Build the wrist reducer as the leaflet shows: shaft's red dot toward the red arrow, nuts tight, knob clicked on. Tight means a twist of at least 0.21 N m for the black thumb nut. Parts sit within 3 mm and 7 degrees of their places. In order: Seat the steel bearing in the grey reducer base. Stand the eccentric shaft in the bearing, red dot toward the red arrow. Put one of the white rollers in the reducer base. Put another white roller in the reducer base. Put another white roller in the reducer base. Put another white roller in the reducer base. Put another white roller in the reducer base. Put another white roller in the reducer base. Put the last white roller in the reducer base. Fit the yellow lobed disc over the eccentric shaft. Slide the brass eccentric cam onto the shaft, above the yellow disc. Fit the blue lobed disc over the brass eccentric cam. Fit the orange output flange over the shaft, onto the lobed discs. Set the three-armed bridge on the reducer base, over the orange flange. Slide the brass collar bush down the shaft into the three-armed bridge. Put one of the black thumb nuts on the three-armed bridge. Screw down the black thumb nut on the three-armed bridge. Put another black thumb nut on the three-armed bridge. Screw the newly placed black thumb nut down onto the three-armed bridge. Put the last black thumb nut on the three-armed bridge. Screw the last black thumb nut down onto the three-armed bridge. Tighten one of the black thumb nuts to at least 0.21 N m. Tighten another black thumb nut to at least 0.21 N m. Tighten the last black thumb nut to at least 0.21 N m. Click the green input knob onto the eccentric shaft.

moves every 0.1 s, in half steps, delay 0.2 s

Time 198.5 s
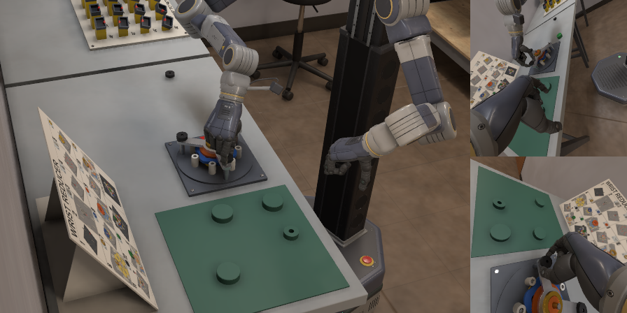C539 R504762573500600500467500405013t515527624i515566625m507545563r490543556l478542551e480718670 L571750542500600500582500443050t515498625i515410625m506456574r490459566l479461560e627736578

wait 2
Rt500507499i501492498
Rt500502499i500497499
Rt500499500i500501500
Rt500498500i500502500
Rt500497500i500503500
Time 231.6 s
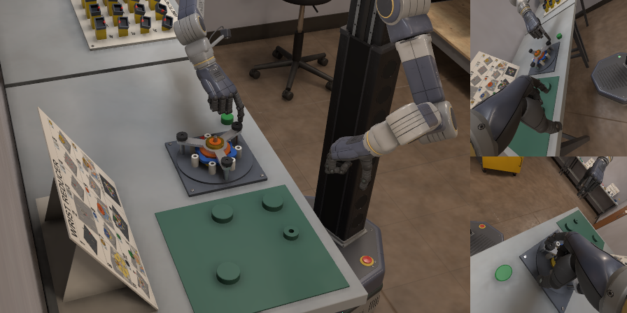C539 R501762619501600503570502428045t515509624i532594625m506543574r490540566l479539560e472713710 L571750542499600500582500443050t515498625i515410625m506456574r490459566l479461560e627736578

Ri475478498
Ri475477498
Ri476476497
Ri477475497
Ri478474497
Ri480480496
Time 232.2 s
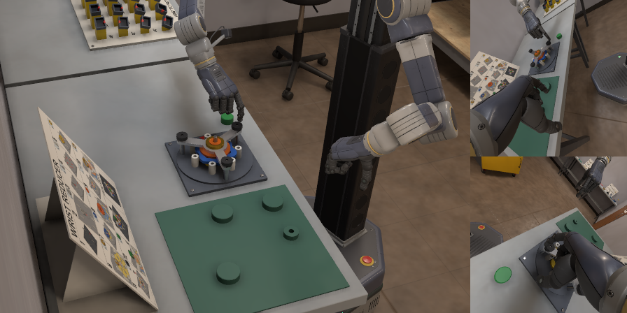C539 R501761619501600503569501428043t515509624i531590626m506543574r490540566l479539560e472713710 L571750542499600500582500443050t515498625i515410625m506456574r490459566l479461560e627736578

Ri498507501 Li500499500
Ri499515501 Lt500502500i502496500m499500508
Ri500514501 Lt500507500i505491500m498493527
Lt500512499i506488499m499467545
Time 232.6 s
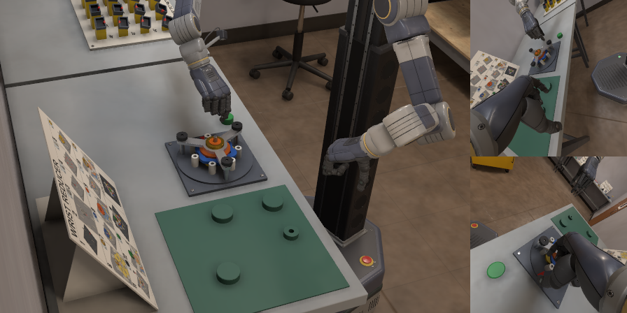C539 R497761617500600501565500424034t515509624i514574625m507543574r490540566l479539560e472713711 L570750542500600500582500443050t515498625i515409625m506456575r490459566l479461560e627736578

Ri501503500 Lt500512498i506493499m499443539
Ri501501500 Li504494499m501448520
Lm502472503
Lt500501500m502489500
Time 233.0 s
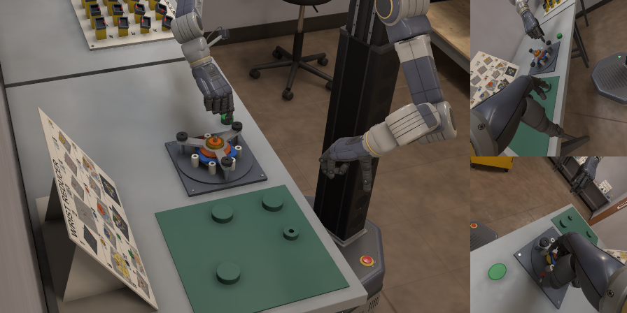C539 R497761617500600500565500424040t515509624i514584625m506543574r490540566l479539560e472713711 L571750542500600500582500443090t515510623i522397625m504413625r490459566l479461560e627736578

hold
hold
R498478509e493484506 L478500511500490500500t500491502i500504501m500505500e507500503
R490460521e490476519 L452502523500476500500t500488501i500512501m500512499e513500505
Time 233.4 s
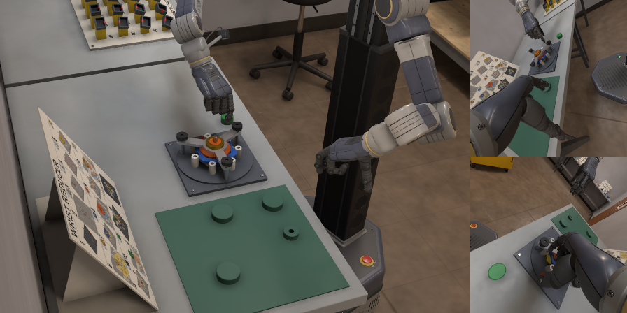C539 R497761617500600500565500424040t515509624i515584625m506543574r490540566l479539560e472713711 L571750542500600500582500443096t515513623i524394624m507394626r490459566l479461560e627736578

R473462555e503482551 L424504537500458500500t500488501i500513501m500511500e500512520
R459474587e520490582 L402506548500442500500t500489500i500511500m500512500e475530536
R449480605e533490595 L393506554498430500500t500488500i500511500m500512500e458538544
R446484612e541490596 L392504552498424500500t500488500i500511500m500512500e449540548
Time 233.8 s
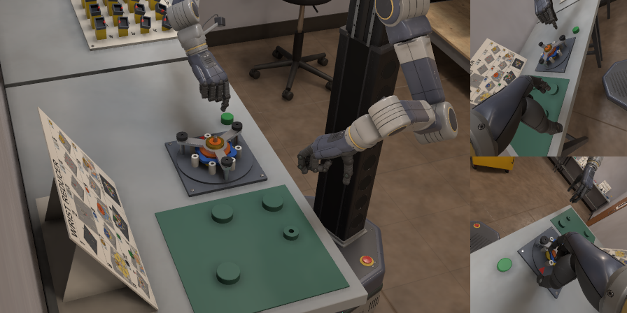C539 R493754625500600500565500424040t515509624i515584625m506543574r490540566l479539560e471709717 L558751547500600500593500464078t515500625i523407626m507405625r490459566l479461560e628737580

R446486612e546488588 L396504549498422502500t500489500i500511500m500512500e440534544
R447486607e547486578 L399506546498422502500t500501500i500502500m500503500e441524529
R449486605502500500500e547484568 L401508544500424500500t500496500i500502500m500502500l500500499
R449486605e545482558 L399508544500426500500t500499500i500504500m500504500l501500500
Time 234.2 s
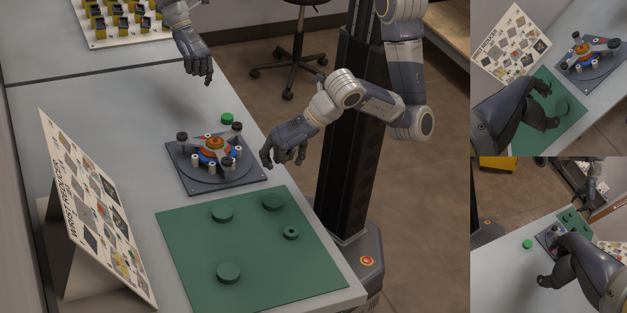C539 R482751650500600500565500424040t515509624i515584625m506543574r490540566l479539560e481707738 L535752559501600500598499521050t515486625i523421626m507421625r490459566l479461560e618745590

R450486601e542482550 L398508547498432500500t500496500i500505500
R455488594e536482541 L399508546497440503500t500496500i500504500m500504500
R466502569e523490524 L427516532497458503500t500495499i500502499
R480514541e515500511 L463526518498480502500t500498500i500501500
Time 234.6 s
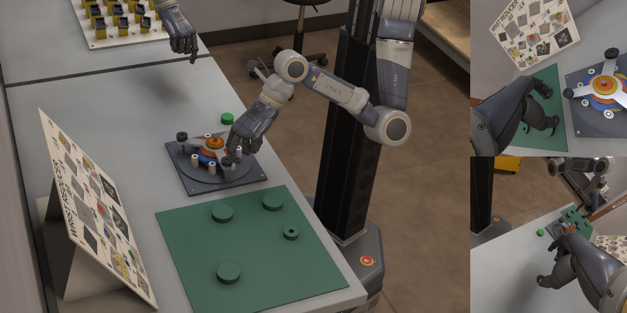C539 R471748672500600500565500424040t515509624i515584625m506543574r490540566l479539560e492704752 L512755569501600501574499568045t515484625i523424626m507425625r490459566l479461560e602744584

R496512517e505502503 L489520506500492502500t500499500
hold
R504498499
L504500499
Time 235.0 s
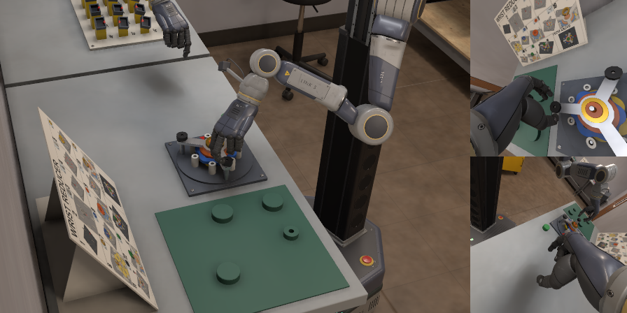C539 R467750681500600500565500424040t515509624i515584625m506543574r490540566l479539560e496703755 L504759573500600500563500578040t515481624i523426626m507426625r490459566l479461560e591741582

L502502500
L502510500
L504520499
L504524499
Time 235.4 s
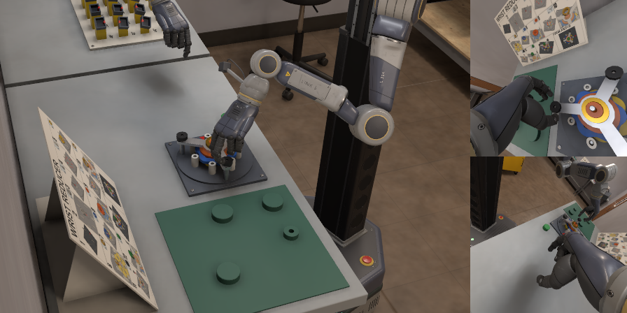C539 R466750681500600500565500424040t515509624i515584625m506543574r490540566l479539560e496703755 L504759573500600500563500578040t515481624i523426626m507426625r490459566l479461560e591742583

L504522501
L504514499
hold
hold
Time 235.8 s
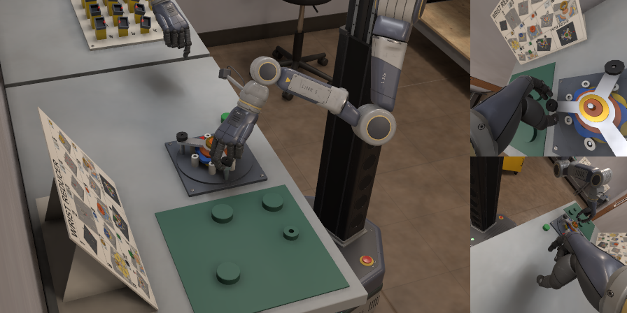C539 R467750680500600500565500424040t515509624i515584625m506543574r490540566l479539560e496703755 L504764573500600500563500578040t515481624i523426626m507426625r490459566l479461560e593743585

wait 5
Lt500495500i500506500m500505500
hold
Lt500495500i500506500m500505500
Lt500496500i500506500m500505500
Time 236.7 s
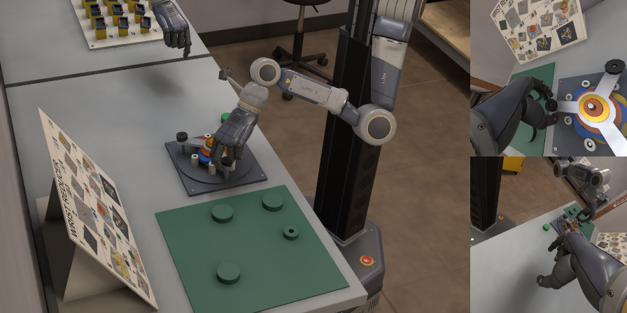C539 R467750680500600500565500424040t515509624i515584625m506543574r490540566l479539560e496703755 L504764573500600500563500578035t515478624i523429626m507428625r490459566l479461560e594743585

Lt500496500i500506500m500505500
Lt500495500i500507500m500505500
L504500499t500496499i500504499m500502499
L504500499t501482495i499510497m499508497r500500498l500500498
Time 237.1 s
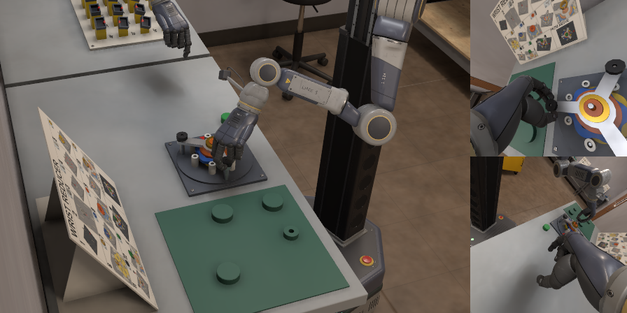C539 R466750680500600500565500424040t515509624i515584625m506543574r490540566l479539560e496703755 L504764572500600500563500578025t515474625i524435626m507434626r490459566l479461560e594743585

Lt503470489i498515494m499513494r500500497
Lt503466486i497518493m499515493r500500497l500500497
Lr500500497
Lt503466486i496519493m500516494r500500497l501499497
Lt502472489i497516494m500512495r500500497
Lt502476491i498515495m500511496r500500497l500499498
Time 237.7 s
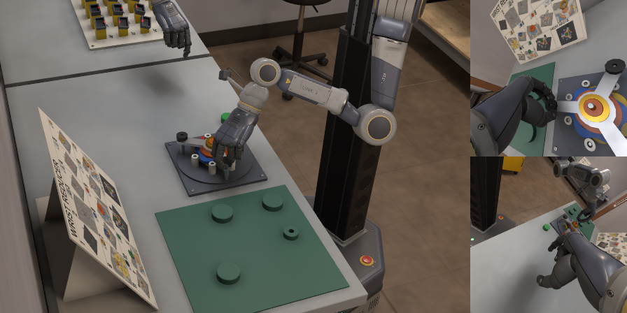C539 R467750681500600500565500424040t515509624i515584625m506543574r490540566l479539560e496703755 L504765573500600500563500578020t515471624i524436626m506436624r490459562l479461557e594743585

Lt502475491r500499497l500500498
L502498500500514500500l500500498
L502498500500540500500t502472490i496516495m500512495r500499498l500499498
L502498500500558500500t502468487i496518493m500513494
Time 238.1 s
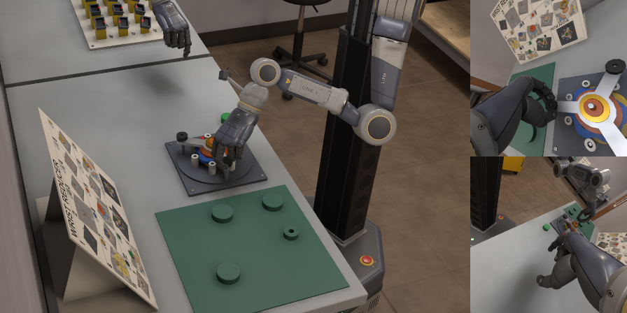C539 R467750681500600500565500424040t515509624i515584625m506543574r490540566l479539560e496703755 L504765572500600500563500578021t516472624i525437626m506437625r490459559l479460553e594743585

L502498502500562500500t501465485i496520492m499514493r499499499l500499499e532496485
L502498502500562502500t499465485m499514494r499499499l500499499
L502498502500560502500
L502498502500554500500t497466485r500499499
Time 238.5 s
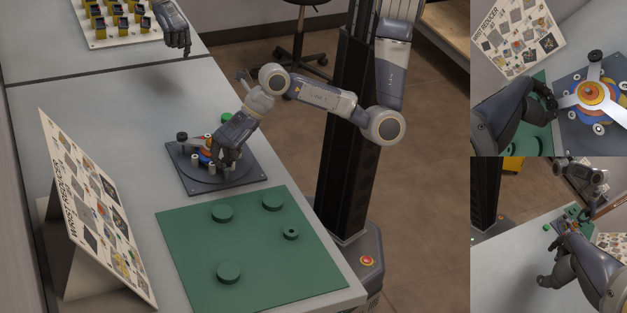C539 R467750680500600500565500424040t515509624i515584625m506543574r490540566l479539560e496703755 L504765572501600500587500550020t519472624i524436626m506438624r490458557l478459552e599743584

L502498502500548500500
L503498503500542500500t494466486i497522492
L503498503500536500500t492467486e502482471
L504498501500534500500t490467486
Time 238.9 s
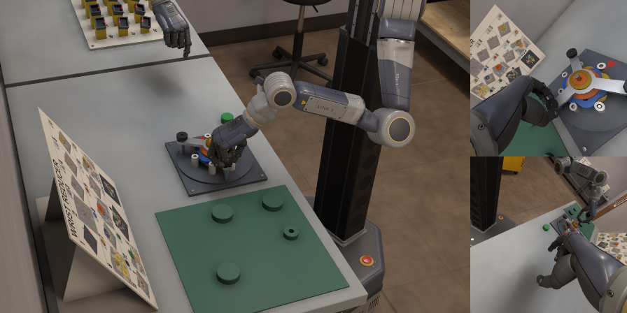C539 R467750680500600500565500424040t515509624i515584625m506543574r490540566l479539560e496703755 L504765572500600500599500511019t523471624i523435626m505439624r490457556l478458551e603741579

L504498501500532500500
L504498501500528500500t489467485m501512494
L504498501502522500500
L504498501502520500500t487467485
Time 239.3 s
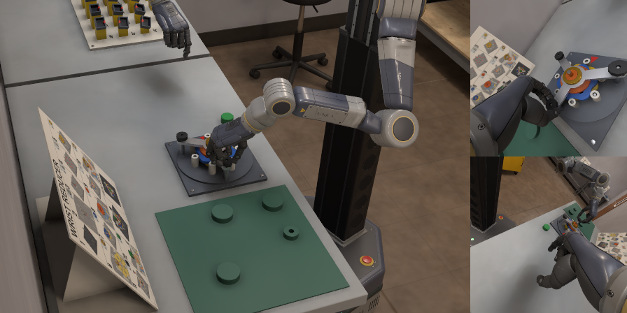C539 R466750680500600500565500424040t515509624i515584625m506543574r490540566l479539560e496703756 L504764572500600499599500486019t523471624i522435626m504439624r490457556l478458551e603737573

L504498501500518500500
L504498501500514500500t486467485
hold
Lt485467485
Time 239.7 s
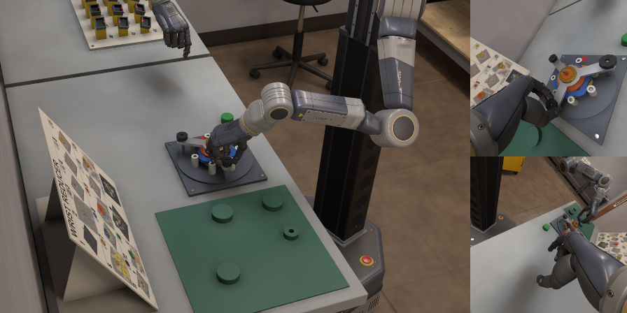C539 R466750680500600500565500424040t515509624i515584625m506543574r490540566l479539560e496703756 L504764572500600500596500472019t523471624i522435626m505438624r490457556l478458551e602735571

hold
hold
L504500501500514500500
L503500503500526498500t495468486
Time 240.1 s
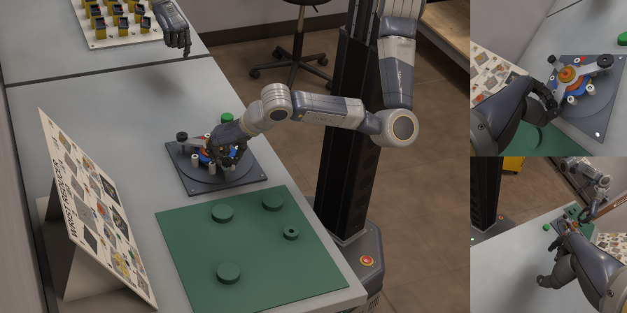C539 R467750680500600500565500424040t515509624i515584625m506543574r490540566l479539560e496703756 L504764572499600500595500470020t514471624i522434626m505438625r490457556l478458551e602735571

L508498507500528498500t516478491i499521492m500512494
L513498503500524498500t514492498i498520492m500512495
L515500503500522498500t514491498i498520493m499512495
L516500501502516498500m498513495
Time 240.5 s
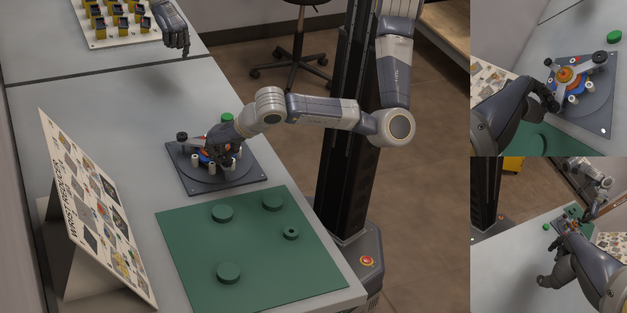C539 R466750681501600500565500424040t515509624i515584625m506543574r490540566l479539560e496703756 L502764572499600499590500455000t504447614i523439625m506443623r490457556l478458551e600733568

L516502501502510498500t513489496i497522492m498514493
L515502501t513488495m499516492
Li496523491
Lm501516492
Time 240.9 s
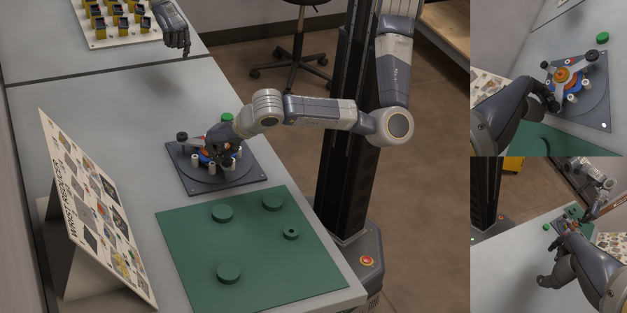C539 R466750681500600500565500424040t515509624i515584625m506543574r490540566l479539560e496703756 L502764572499600500585501447000t504447616i523440626m505443624r490457556l478458551e598731567

Lt512487495i495519493
Lt512497500i492513495m502509495r500501502l500501501
Lt509516506i495498499m502495499r500502506l501502505
L514502497t506531508i498487499m502484500r500501506l501502507
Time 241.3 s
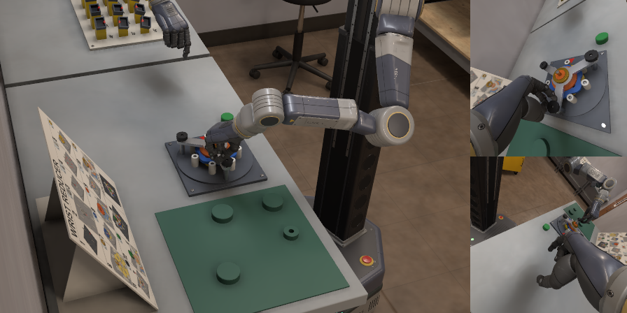C539 R466750681500600500565500424040t515509624i515584625m506543574r490540566l479539560e496703756 L503764573499600500585501447000t502447616i528442626m504443625r490457556l478458551e598731567

Lt506535508i498486499m501486500r500501507l501502506
Lt508538508i499486499m501489501r500501505l500501504
Lt512531504i499494500m500496500
L502500500t510509501i499499500
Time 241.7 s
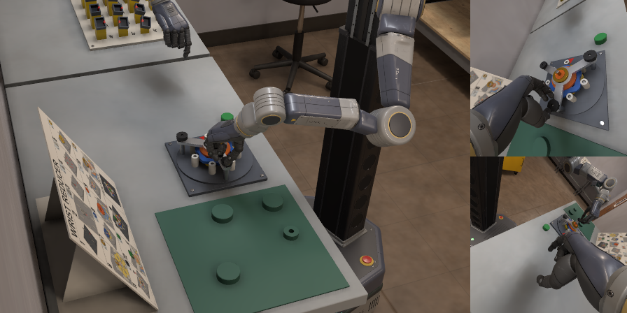C539 R467750680500600500565500424040t515509624i515584625m506543574r490540566l479539560e496703756 L504763572500600499584500446028t506471622i525429625m506428625r490459564l479461558e598731566

L500492500t504496500
L501476504t500491500e499488488
L505460513500498500500
L512462547500492500500
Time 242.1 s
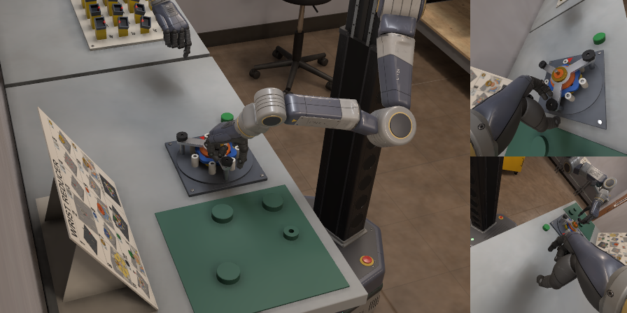C539 R466750680500600500565500424040t515509624i515584625m506543574r490540566l479539560e496703755 L504763572500600500585500447045t516485624i524425625m506426625r490460566l478461559e598731566

L515474581500486500500
L520486602500482500500
L520492612500480500500
L519494608500480500500
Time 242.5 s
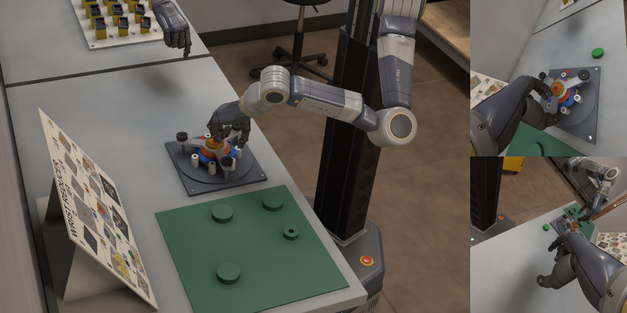C539 R467750680500600501565500424040t515509624i515584625m506543574r490540566l479539560e496703756 L506756585500600499588499453040t515481624i524426625m506426625r490460566l478461559e599732567

L518496594500484500500e497522533
L513510561500490500500e504516526
L506524529e509516523
L504520509e507510513
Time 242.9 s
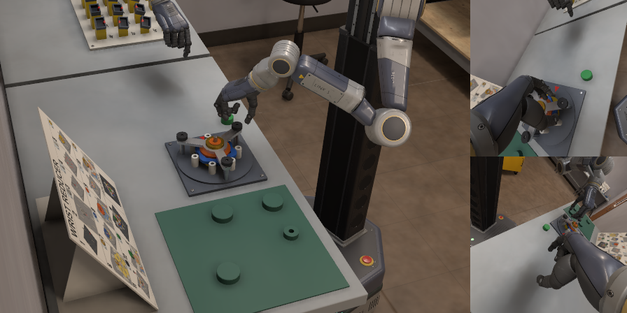C539 R466750681500600500565500424040t515509624i515584625m506543574r490540566l479539560e496703755 L510755607500600499594500465040t515481624i524426625m506426625r490460566l478461559e600739576

Le502502502
hold
hold
L502510502
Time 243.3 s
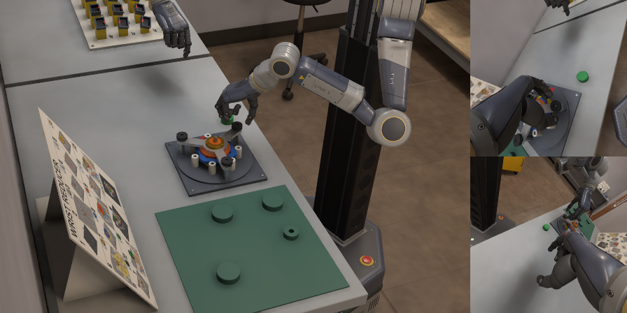C539 R467750680500600500565500424040t515509624i515584625m506543574r490540566l479539560e496703755 L511759609500600499594499466040t515481624i524426625m506426625r490460566l478461559e601741579

L502522502502500502500
L502524502
L502520500
L502512500
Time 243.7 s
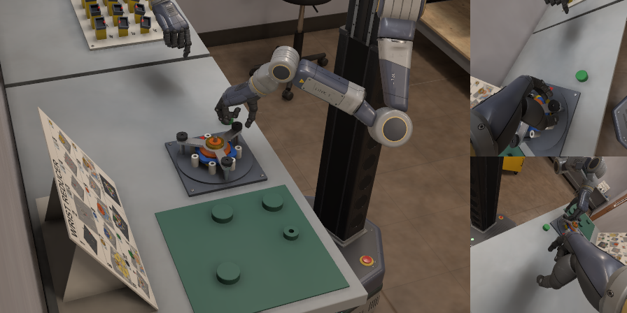C539 R467750681500600500565500424040t515509624i515584625m506543574r490540566l479539560e496703755 L510762610500600501594500466040t515481624i524426625m506426625r490460566l478461559e602742581

hold
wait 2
Lt500496500i500505500m500504500
L504500499
Lt500496500i500504500m500504500
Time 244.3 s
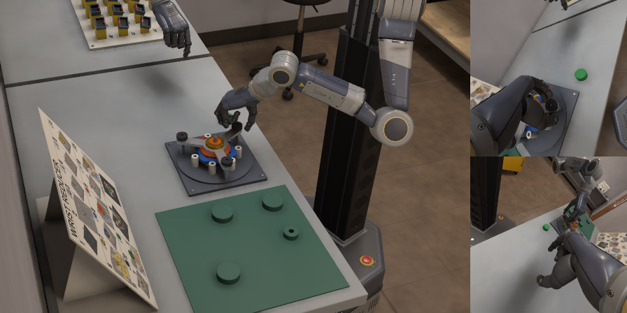C539 R467750680500600500565500424040t515509624i515584625m506543574r490540566l479539560e496703755 L510764610500600500594500466040t515481624i524426625m506426625r490460566l478461559e604743583

Lt500496500i500504500m500504500
Lt500496500i500504500m500504500
Lt500496500i500504500m500504500
Lt500496500i500502500m500504500
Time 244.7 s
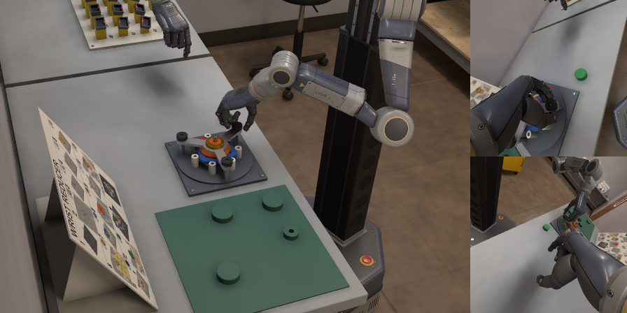C539 R467750680500600500565500424040t515509624i515584625m506543574r490540566l479539560e496703755 L510764610500600500594500466030t515476624i524431625m506431625r490460566l478461559e604743583

Lt499500500i500501500m501500500
Lt501488497i499506498m500505498r500500499l500500499
Lt502476491i498512496m499511495r500500497l501500497
Lt503471489i498515495m499514494
Lt503476491i498513496m499511495r500500497l501499497
Lt503478493m500511496r500500497
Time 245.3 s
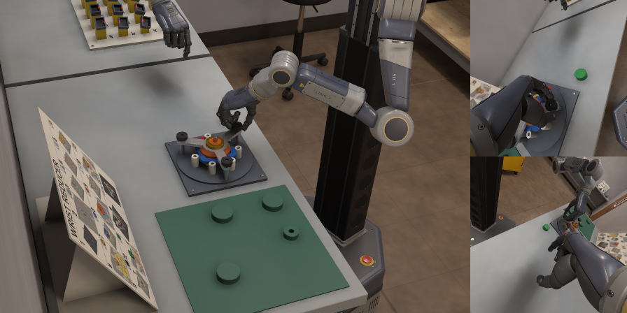C539 R467750680500600500565500424040t515509624i515584625m506543574r490540566l479539560e496703755 L510764610500600500594500466022t515472624i524434625m506435625r490460564l479461558e604743583

Ll501499498
Lr500500497l500500498
hold
Lr500499497l500500498
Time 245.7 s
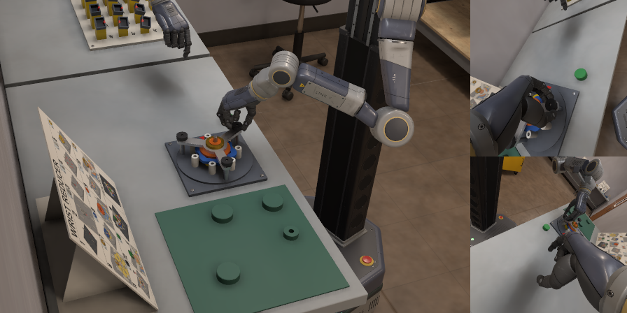C539 R467750680500600500565500424040t515509624i515584625m506543574r490540566l479539560e496703755 L510764610500600500594500466022t514471624i523435625m506435625r490460560l479460554e604743583

L502498500500514500500
L502498500500540500500
L504498499500558500500t503477492r500499499l500499499
L504498501500562502500
L504500501500562502500t500475491i499514496r499499499l500499499
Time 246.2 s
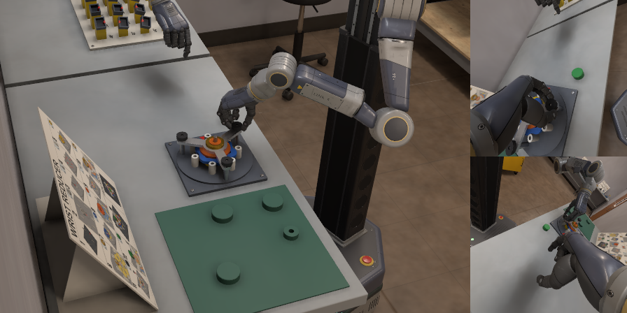C539 R467750681500600500565500424040t515509624i515584625m506543574r490540566l479539560e496703755 L510764609500600500588500453022t516472624i523434625m506436625r490459557l479460552e602740579

L504498501500558500500t499472489i499516495m500511495r499499499l500499499
L506498501500552500500t499469487i498518494m500512494
L505498503500546500500t498469487i497519494m500513494r500499499
L505498503500540500500
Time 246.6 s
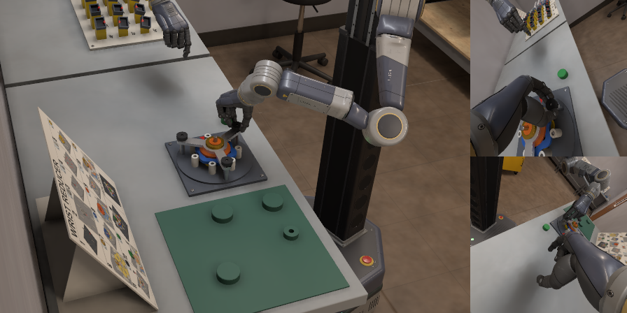C539 R466750680500600500565500424040t515509624i515584625m506543574r490540566l479539560e496703755 L510764609500600500558500419020t519471624i524434625m506437624r490458556l478459551e595733569

L507498503502536500500t497469487e468476484
L506498501500534500500
L506498501500530500500
L507498503500526500500t495469487
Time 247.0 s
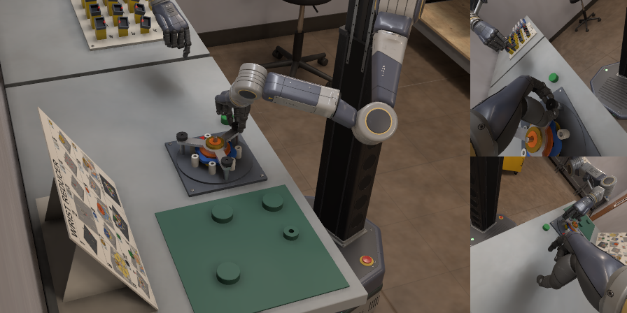C539 R466750680500600500565500424040t515509624i515584625m506543574r490540566l479539560e496703756 L510764609500600501530501405020t520470624i523434625m506437624r490457556l478458551e588728566

L509498502500522500500
L508498500500520500500t493469486
L508498500500518498500
L509498502500512498500t492469487m500512495
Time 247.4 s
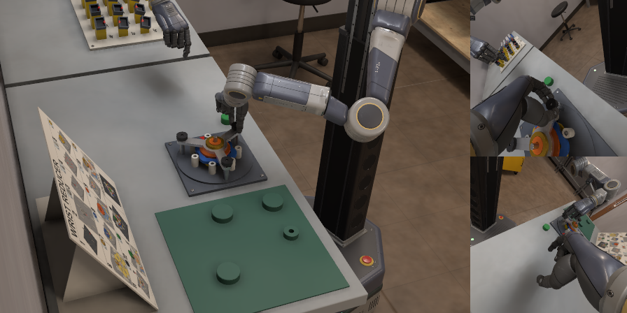C539 R466750680500600500565500424040t515509624i515584625m506543574r490540566l479539560e496703756 L510764609499600501512501401019t521470624i523434626m506438624r490457556l478458551e583725565

hold
Lt491469486
hold
Lt490469486
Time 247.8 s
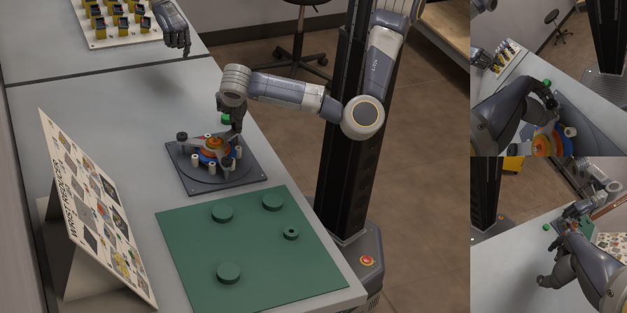C539 R466750680500600500565500424040t515509624i515584625m506543574r490540566l479539560e496703756 L510764609500600501504501400019t521470624i523434626m505438624r490457556l478458551e581724564

L506498501498510500500
L506498501498520500500
L506500501500526500500t490470486
L506500501500526498500
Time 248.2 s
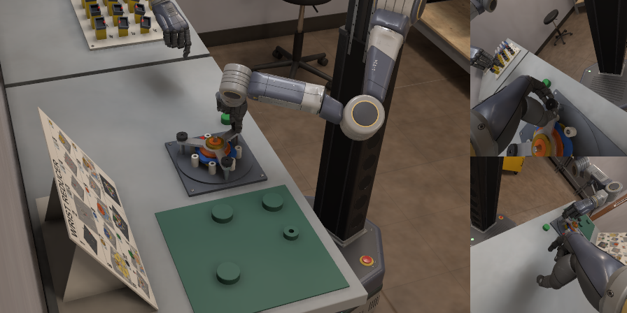C539 R466750680500600500565500424040t515509624i515584625m506543574r490540566l479539560e496703756 L510764609499600500501500400019t519470624i523434626m505437624r490457556l478458551e580724564

L506498501500522498500
L508498500500520500500
L508498500500514500500
Lt490469486i498519493
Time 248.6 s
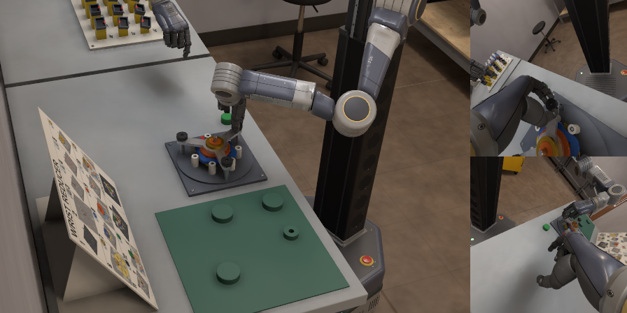C539 R466750680500600500565500424040t515509624i515584625m506543574r490540566l479539560e496703756 L510764609500600501485501401020t518470624i523434626m505438624r490457556l478458551e575721565

hold
hold
L508500500498514500500
L508500500498526500500
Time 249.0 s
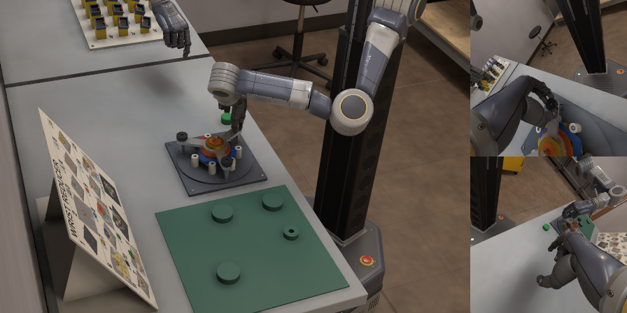C539 R466750680500600500565500424040t515509624i515584625m506543574r490540566l479539560e496703756 L510764609500600501480501402020t517470624i524434626m505437625r490457556l478458551e574721565

L508498500498528498500t490469486e471480500
L508500500500526498500e473480500
L508500500500522500500
L508498500498518500500
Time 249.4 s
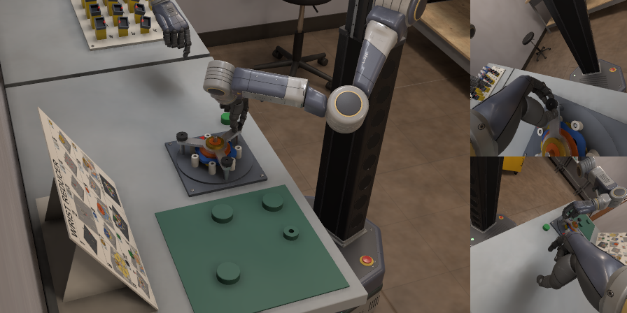C539 R466750681500600500565500424040t515509624i515584625m506543574r490540566l479539560e496703756 L510764609500600500467500406020t517470624i524434626m504437625r490457556l478458551e571718565

L510498498498512498500t503475490i497519493
Lt516485495i497518494m500511495
Lt514490498
Lt514490497i498515495m500513494
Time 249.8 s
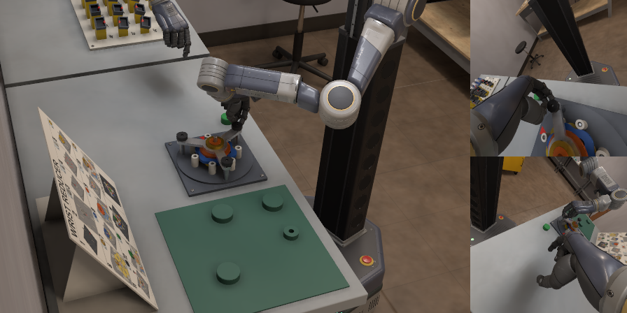C539 R466750681500600500565500424040t515509624i515584625m506543574r490540566l479539560e496703756 L510764611500600501455501411000t502448614i523439624m506442623r490457556l478458551e567717566

Lt511490496i498515494
Lt508500501i499509496m499507496r500501502l500501501
Lt507518507i500495500m498494500r500502507l501502505
L505500485t505532508i501486500m499486501r500502506l500501505
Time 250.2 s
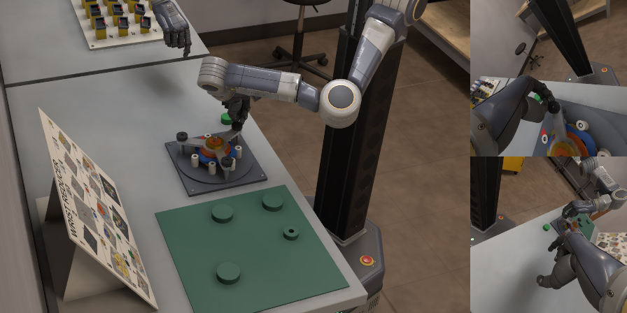C539 R466750681500600500565500424040t515509624i515584625m506543574r490540566l479539560e496703755 L510764611500600502455501411000t505447615i523441625m508442624r490457556l478458551e567716566

Lt506536509i501485501m500485502l501501507
Lt508539508i500490500m500490501r500500502
Lt512539507i499497500r500500502l501501503
L504514491t513533503r500500502
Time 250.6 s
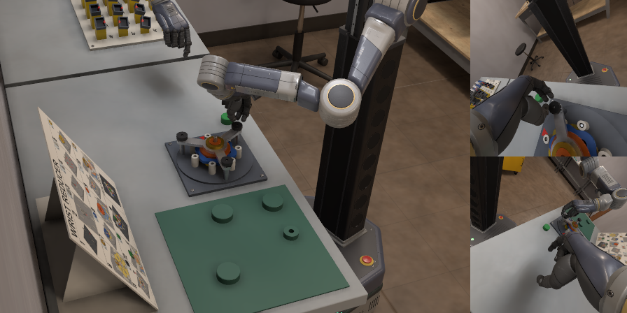C539 R467750681500600500565500424040t515509624i515584625m506543574r490540566l479539560e496703755 L510763612499600502454501411012t504456617i524429625m506429625r490459562l478460557e567716566

L502502498t507509501r500500502
L500476500500494500500t500491500r500500502
L496460499500486500500t496487500
L484464493498464500500t497491500
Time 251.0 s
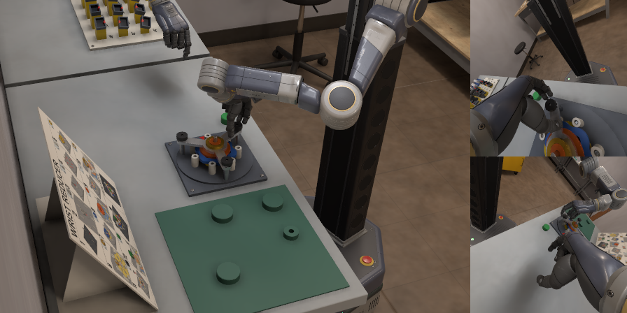C539 R466750680500600501565500424040t515509624i515584625m506543574r490540566l479539560e496703755 L510764609500600501455501411054t519495624i523426625m506426625r490460564l479461560e567716565

L473478487498440500500
L468490484500426500500e535516490
L468496484502422500500e539518492
L470496486500422502500e540522495
